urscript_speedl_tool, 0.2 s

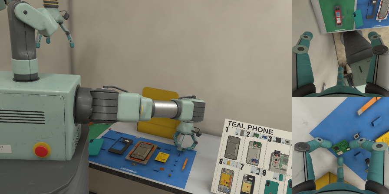R 233 661 1109, -10 98 -19, -99 -11 -5, 49, tips 0 -33 134, 28 16 134, -28 16 133. L -398 171 1110, 0 100 0, 100 0 7, 142, tips 0 82 147, 71 -41 147, -71 -41 147. Base. Camera 666, 2 33 94, 100 -7 0

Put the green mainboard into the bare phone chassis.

speedl(in_tool([0.000, 0.000, 0.000, 0.00, 0.00, 0.00]), a=5) # right
rq_move(183) # right
set_thumb([0.000, 0.026, -0.007]) # right
set_index([-0.024, -0.009, -0.005]) # right
set_middle([0.027, -0.010, -0.007]) # right
speedl(in_tool([0.000, 0.000, 0.000, 0.00, 0.00, 0.00]), a=5) # left
rq_move(0) # left
set_thumb([0.000, 0.000, 0.000]) # left
set_index([0.000, 0.000, 0.000]) # left
set_middle([0.000, 0.000, 0.000]) # left
set_base([0.000, 0.000, 0.00])
